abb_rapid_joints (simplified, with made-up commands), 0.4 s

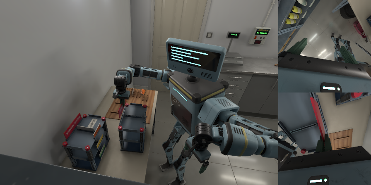R joints 113 30 -84 87 -81 102 1, 502 -158 327, -1 -1 -100, 84 -54 0, 3. L joints 22 109 4 131 113 -88 40, 287 392 317, 0 0 -100, 0 -100 0, 110. Torso joints 498. Base. Camera 694 672 1032, -30 -76 -58, -93 37 0
T_ROB_R: MoveAbsJ [112.7,30.4,-83.7,86.7,-81.4,102.3,0.6], v10, fine, tool0;
T_ROB_R: g_MoveTo 3.2;
T_ROB_L: MoveAbsJ [22.3,108.7,3.9,131.1,113.0,-88.3,39.9], v10, fine, tool0;
T_ROB_L: g_MoveTo 110.0;
Set_torso [497.7];
Set_base [0.0,0.0,0.0];

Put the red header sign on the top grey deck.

T_ROB_R: MoveAbsJ [111.0,24.8,-84.4,81.8,-83.2,100.7,-3.1], v100, fine, tool0;
T_ROB_R: g_MoveTo 0.0;
T_ROB_L: MoveAbsJ [22.2,108.7,3.9,131.1,113.0,-88.3,39.9], v10, fine, tool0;
Set_base [0.0,-0.1,0.0];
